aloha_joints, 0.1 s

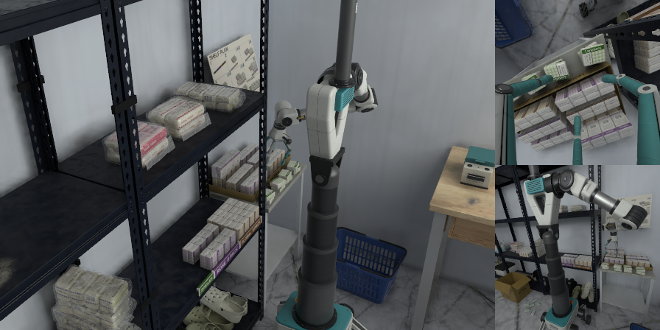R joints -7 59 -22 115 43 -70 -1, 421 -417 848, 20 1 -98, 80 58 17, 104, tips 0 -59 200, 51 29 200, -50 29 200. Torso joints 533. Base. Camera -550 1659 2117, 41 -77 -49, -88 -47 0
[-0.130, 1.037, -0.381, 2.007, 0.746, -1.219, -0.011, 0.60, 0.000, -0.059, 0.200, 0.051, 0.029, 0.200, -0.050, 0.029, 0.200, 0.533, 0.000, 0.000, 0.000]

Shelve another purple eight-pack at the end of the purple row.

[0.010, 0.855, -0.355, 1.853, 0.631, -1.194, 0.206, 0.60, 0.000, -0.059, 0.200, 0.051, 0.029, 0.200, -0.050, 0.029, 0.200, 0.533, 0.000, 0.000, 0.000]
